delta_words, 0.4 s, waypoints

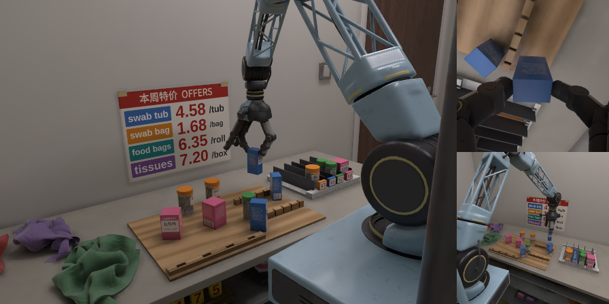R 80 321 1145, -3 100 2, -80 -3 60, 41, tips 0 -34 175, 30 103 173, 0 30 177, -30 103 173. Camera 499, -1 28 96, 100 4 0

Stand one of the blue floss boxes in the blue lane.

R right 110 up 29 away 19 cw 8 close 15t500508498i500506496m500489497r500506496
